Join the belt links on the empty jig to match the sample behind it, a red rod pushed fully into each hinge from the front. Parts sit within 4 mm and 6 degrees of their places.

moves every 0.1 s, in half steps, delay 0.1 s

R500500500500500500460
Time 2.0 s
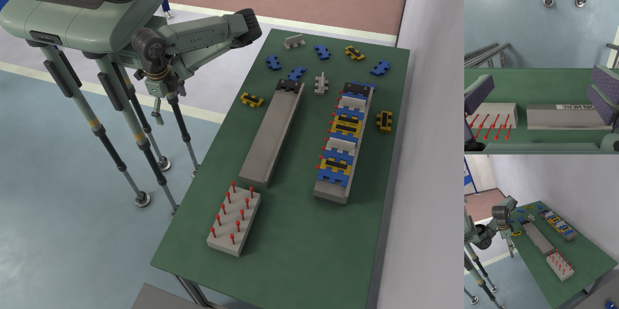C555 R432703441500600500537500593120e494675499

R506500501500496500460
R515502500500488500460
R534506503500472500460
R554510507500456500460
R575512515500444500460
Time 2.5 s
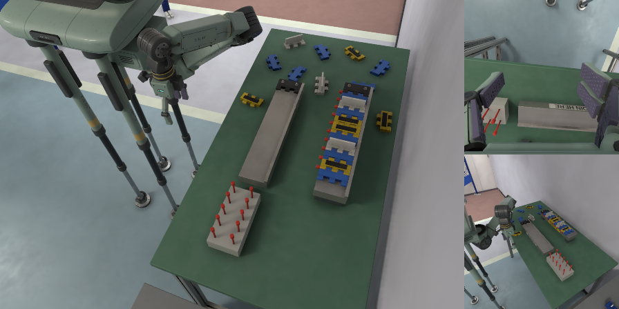C555 R438704441500600500522500598094e494675502

R588512523500436500500
R601514538500430500500
R606516551501428498500
R608516566501426498500e472518617
R604516579501426498500
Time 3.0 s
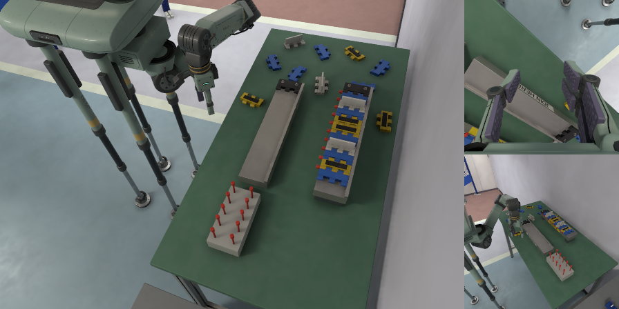C555 R464708451499600500460500592059e494680527

R595518590501428498500
R589520598501428498500
R579520605501426498500e424510608
R568522611501422498500e399488605
R555524614501420498500e398492592
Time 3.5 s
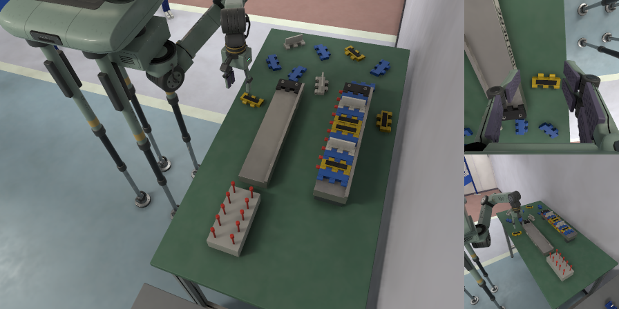C555 R488714477499600500410500544059e480686558

R547526617501418498500e405504577
R538528608501420498500e414510562
R530532602503418499500e417506550
R523534594502418501500e420500540
R517534587500418500500e424498531
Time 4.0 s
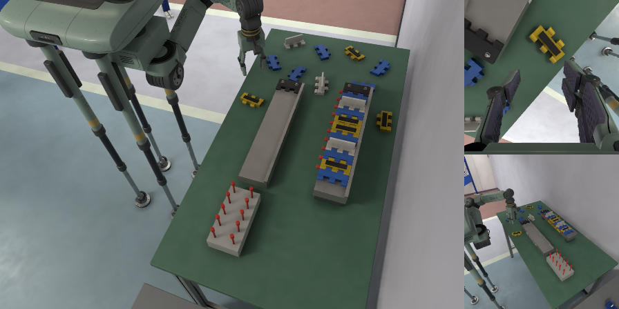C555 R499722506500600500405500468059e454687578

R524534582501418498500
R533536581503418499500e455502517
R548540582502418501500e477510511
R562540581500418500500e493510506
R570542581501418498500
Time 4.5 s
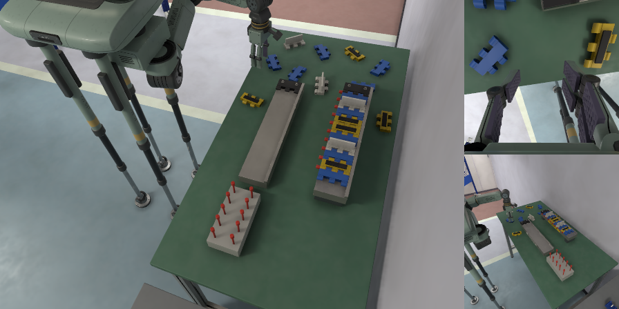C555 R509732529499600499455499411059e440688584

R570540581503420499500
R565536574503428499500
R557532562501438498500
R543526546501452498500
R525514527501472498500
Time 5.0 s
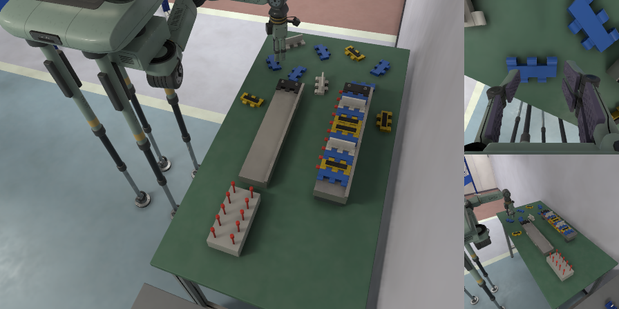C555 R525741548499600499517500401059e443689584

R512506512501486498500
R505502503
hold
hold
hold
hold
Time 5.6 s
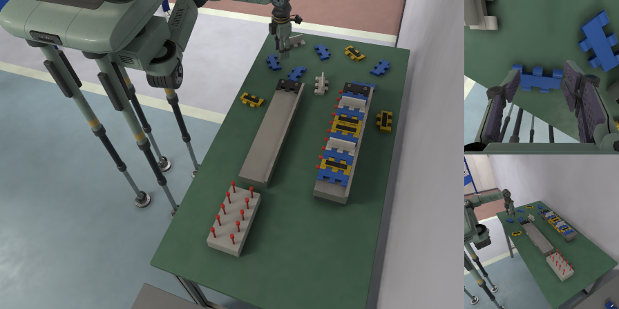C555 R529744551500600499531500405059e444689583

R498506495502506501500
R497514488502512501500
R497528483500516500500
R496538485500516500500
R498540490500510500500
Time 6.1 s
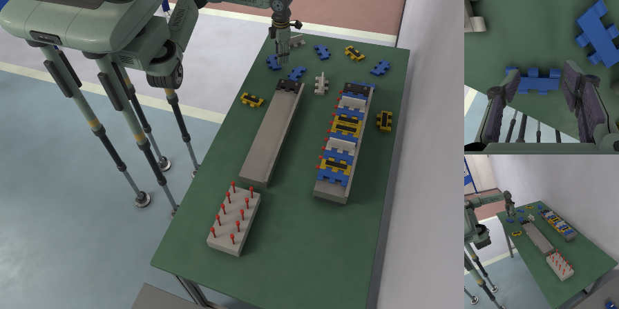C555 R528748549500600500522500402059e445691584

R500534496
R499526497498502499500
R500516500
R499508502
hold
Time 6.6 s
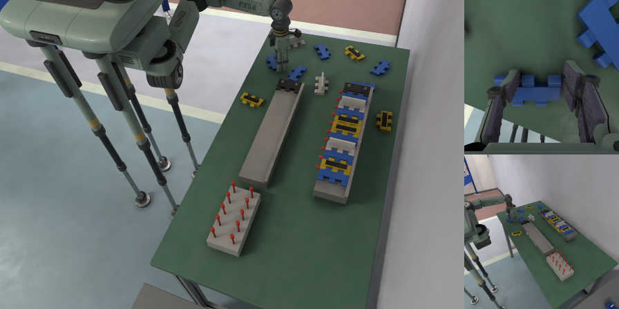C555 R528755548500600500518500402059e445695585

R500500500
R500500500500500500485
hold
hold
hold
hold
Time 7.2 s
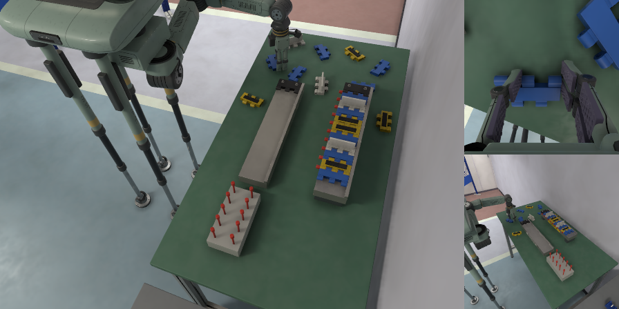C555 R528755548500600500518500402053e445695585

hold
hold
hold
R500490496500504500500
R500476491500510500500
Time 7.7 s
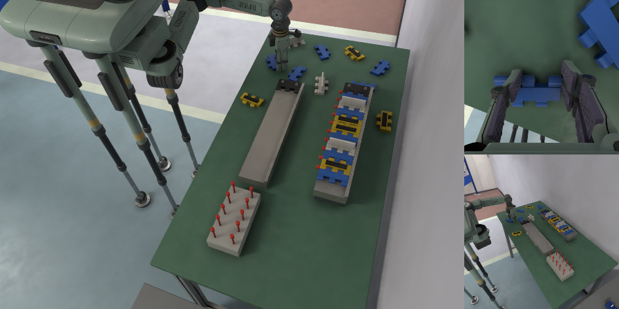C555 R528755548500600500518500402053e445695585

R498454479500522500500
R497440468502534501500
R497438450502550501500
R495448440500564500500
R493464429499576502500
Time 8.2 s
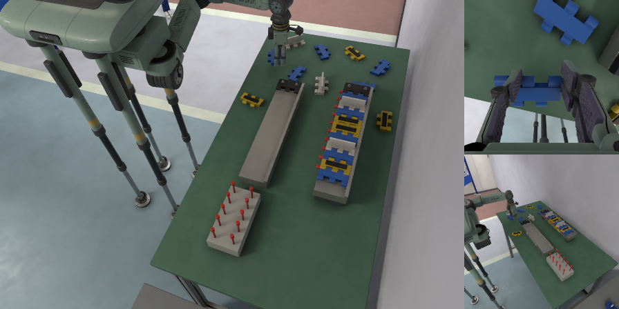C555 R527743541500600501491501400053e447690583

R492478421499582502500
R492488417500584500500
R491492419500586500500
R491496419500586500500
R492498417499588502500
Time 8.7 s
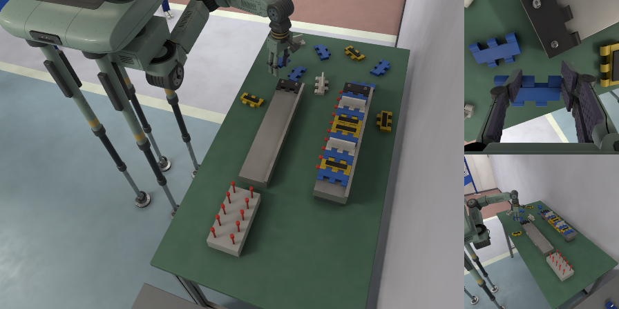C555 R524737518500600501420501440053e458692578

R494502418499588502500
R493506420498586499500
R493514424498580499500e545512470
R492516432500572500500e534492469
R495516449499554502500e524490476
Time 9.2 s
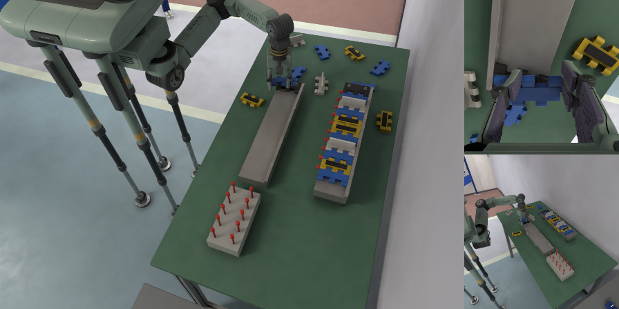C555 R522739496500600500401500516053e472696570

R498510471498532499500e515502487
R499506488498514499500
hold
hold
R500498500
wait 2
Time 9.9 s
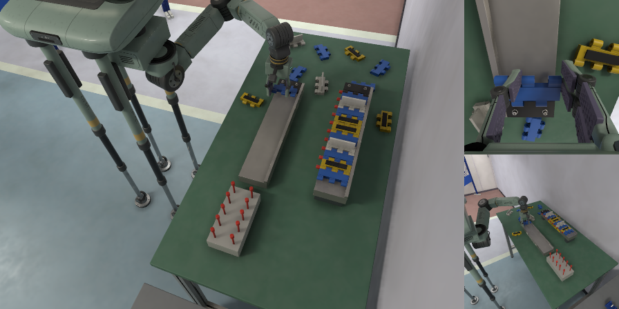C555 R522741490500600500407500537053e476695567

R502504501
R504510502499500502500
R505514503
R505518504
R503518503
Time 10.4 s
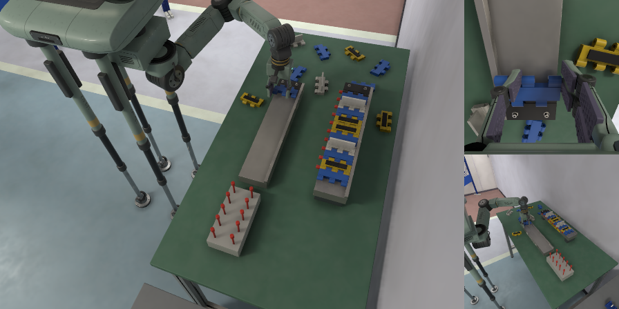C555 R523743491499600500407499537053e476697567

R501518503
R501512503
R499508502
R500504500
hold
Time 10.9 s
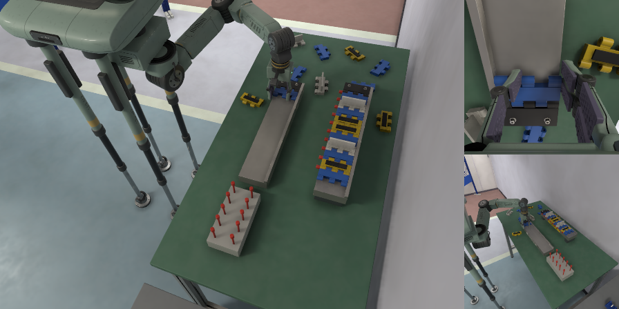C555 R523747491499600500407500537053e476699568

hold
hold
R500500500500500500510
R500500500500500500506
hold
hold
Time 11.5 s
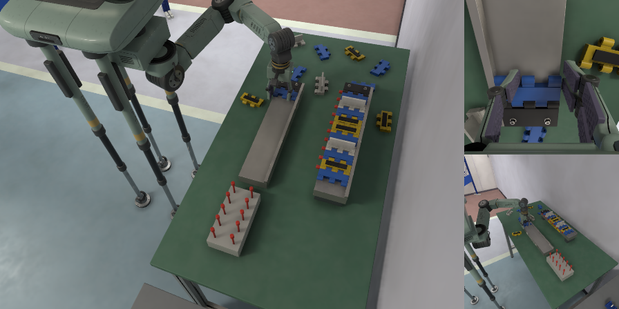C555 R523747491499600500407500537059e476699568

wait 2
R500488500
R499472502
R501456512500498500500
R508446526500494500500
R515460558500486500500
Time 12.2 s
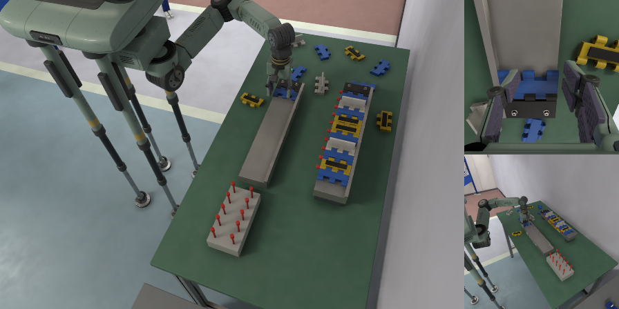C555 R523743492499600500407499537059e475696567

R521476589500480500500
R527492614500474500500
R530498626500472500500
R532504636502470501500
R533508639502468501500e448488527
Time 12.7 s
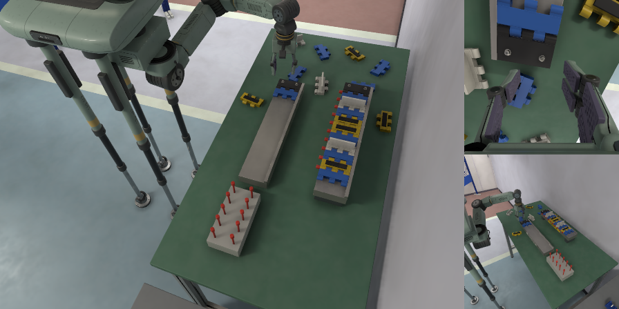C555 R529735517500600499402500517059e464696576

R533512634503468499500e454478518
R532514636503468499500e465490515
R531520633501470498500
R531524629503472499500
R527524607503476499500
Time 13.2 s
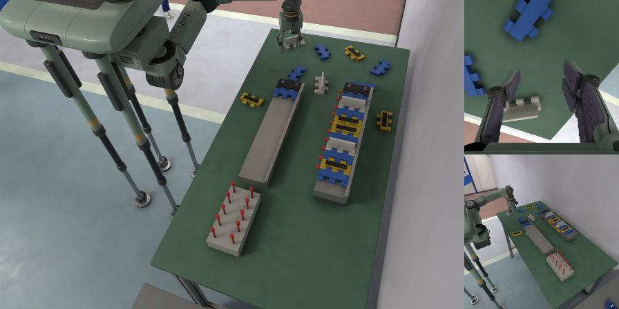C555 R538738554499600499401499488059e454695581

R522522590503478499500
R515518562503486499500
R508512535503492499500
R506506511
hold
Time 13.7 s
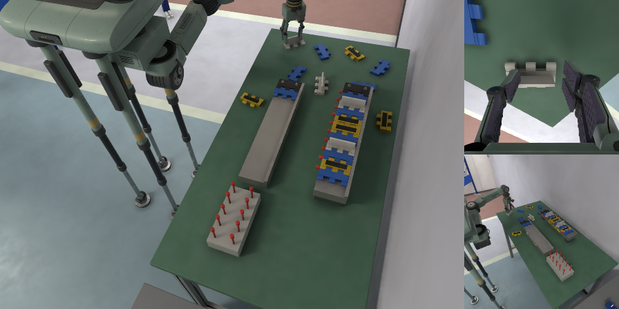C555 R543743575499600500404499472059e455698582

hold
R500500500
hold
R501506498
R500514496
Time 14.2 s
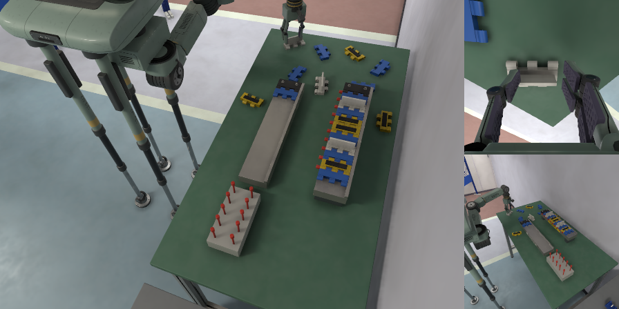C555 R543743575500600500404500471059e455698582

R500526496
R500536496
R500540496498502499500
R499538497
R498530499500500500500
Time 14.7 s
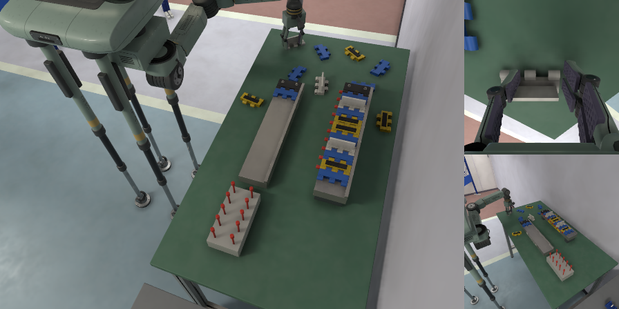C555 R543752574500600500404500472059e454702583

R500518500
hold
hold
R500500500500500500485
hold
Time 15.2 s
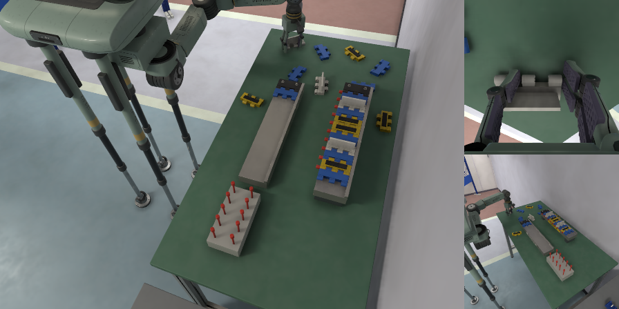C555 R543755574500600500404500472059e454704584

hold
hold
hold
hold
hold
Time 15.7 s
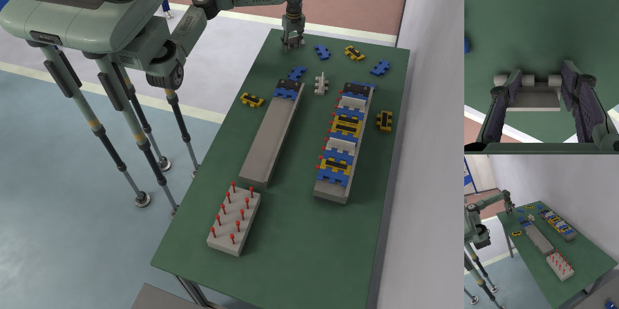C555 R543755574500600500404500472053e454704584

hold
R500490496
R498478490500502500500
R494456480500504500500
R491438467500506500500
R485436447500510500500
R481444423500516500500
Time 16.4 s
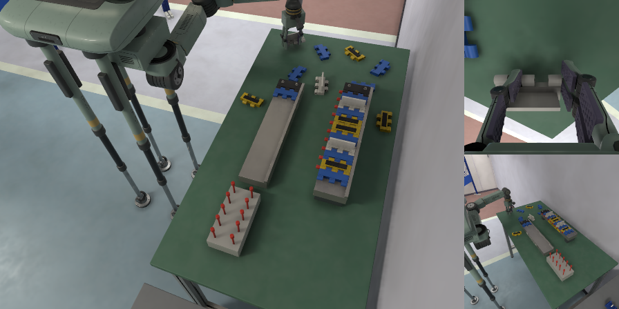C555 R542747570500600500403500474053e453700583

R474460400500520500500
R469472380499524502500
R467482370499526502500
R465486365499526502500
R465490365497526501500
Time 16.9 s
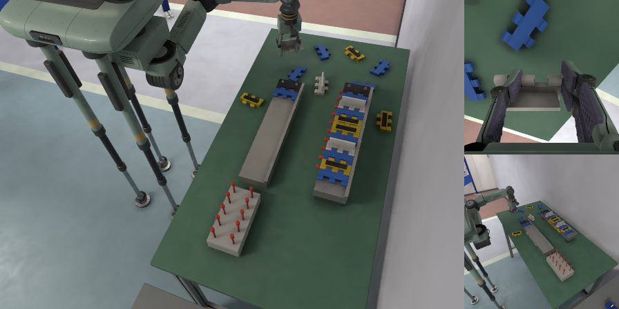C555 R535737542500600501400500493053e455693580

R466494363497528501500
R466500368497526501500
R464506362500526500500
R466512370500526500500
R469516376497526501500
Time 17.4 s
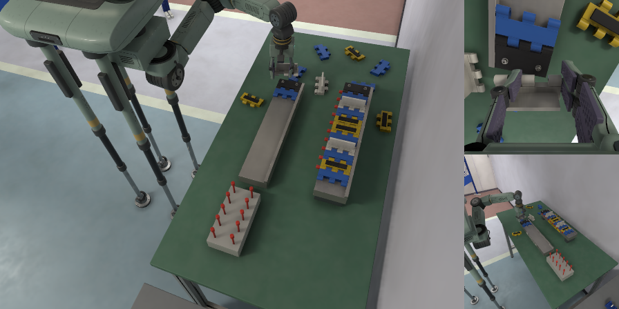C555 R525736505500600501402500518053e466689572

R474520395497520501500
R478520410497516501500
R484514440498512499500
R491508467500508500500
R497502488
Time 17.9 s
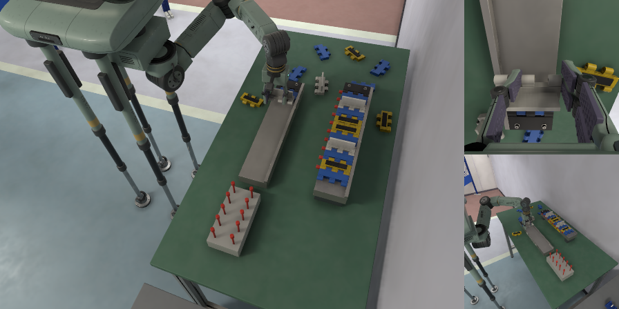C555 R518740480500600501406500535053e479689560

hold
hold
R502502505
R505504509498500499500
R506506516
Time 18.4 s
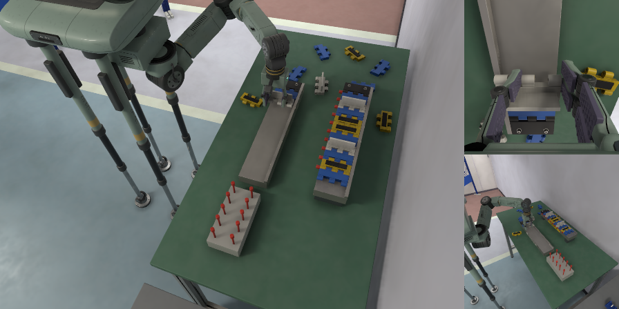C555 R517741478500600501407500537053e480689559

R507508519
R508512517
R505514513
R503516508
R502516505
